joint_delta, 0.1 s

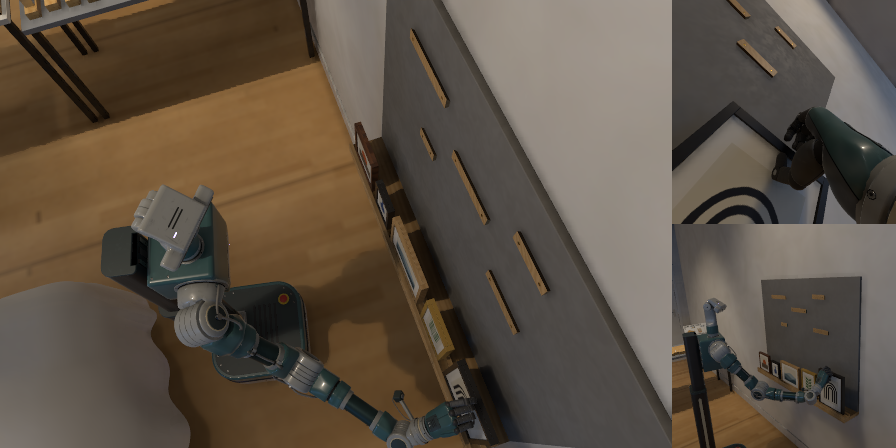R joints 34 16 39 54 118 -62 -118, 694 -417 983, 98 18 -8, 6 13 99, 10, tips 17 29 107, 17 65 108, 6 43 74, -10 40 67, -21 39 59. Torso joints 681. Base. Camera 422 -443 2326, -1 38 -92, 99 -12 -7

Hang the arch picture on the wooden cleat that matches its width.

R500500500500500500500496t500502500i501495500m500500500r500501500l500500500
